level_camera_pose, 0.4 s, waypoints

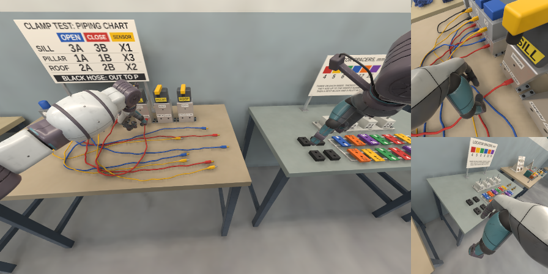R 363 273 340, -18 98 13, 83 8 56, 60, tips 22 3 153, 21 113 154, 9 54 92. L -367 473 649, 30 91 29, 95 -32 2, 12, tips 24 -35 133, 26 -81 135, 9 -54 90. Base. Head -4 40. Camera 531, 0 64 77, 100 0 0
R591568335482598513583508556060t500500500i500500500m500500500 L408618412530591529595468502012t500500500i500500500m500500500 B500500500 E500500

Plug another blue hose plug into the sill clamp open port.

R591568335482598513583507556061 L416614398533591525593473474012t499500500m500501503
